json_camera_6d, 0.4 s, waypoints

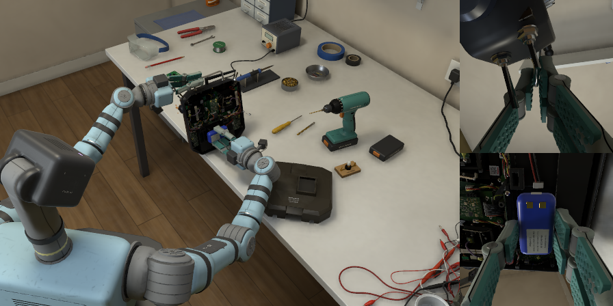R -31 -51 1467, -59 -43 69, 9 81 58, 37. L -98 -214 1390, 87 -30 40, -48 -71 51, 5. Camera 1043, 0 -73 -68
{"right": {"position": [-0.031, -0.051, 1.467], "rotation": [0.804, -0.401, 0.439, 0.087, 0.810, 0.580], "gripper": 0.037}, "left": {"position": [-0.098, -0.214, 1.390], "rotation": [-0.134, 0.638, 0.758, -0.483, -0.710, 0.512], "gripper": 0.005}}

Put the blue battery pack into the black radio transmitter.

{"right": {"position": [-0.033, -0.054, 1.473], "rotation": [0.807, -0.400, 0.435, 0.082, 0.805, 0.588], "gripper": 0.000}, "left": {"position": [-0.096, -0.205, 1.401], "rotation": [-0.139, 0.658, 0.740, -0.480, -0.699, 0.531], "gripper": 0.000}}
